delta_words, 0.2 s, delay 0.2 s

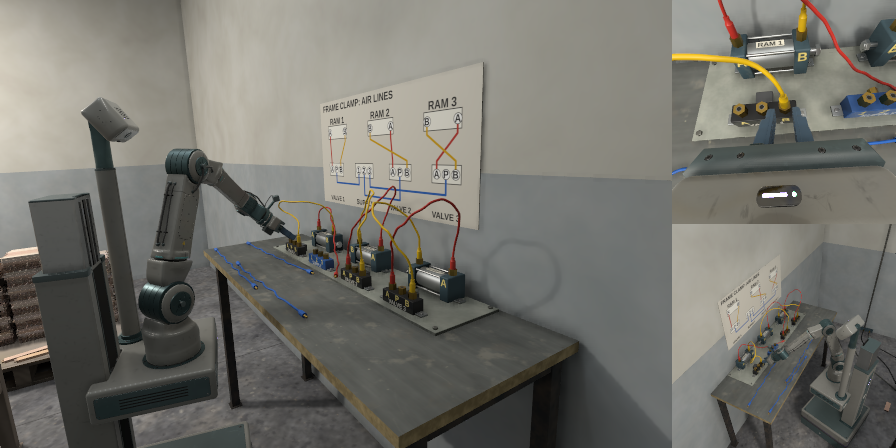R -197 338 1489, 66 66 37, 50 -1 -87, 24. Base. Camera 429, -1 20 98, 100 4 0

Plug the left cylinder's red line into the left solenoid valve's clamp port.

R left 49 up 36 near 53 tipnear 15 ccw 5 tipleft 3
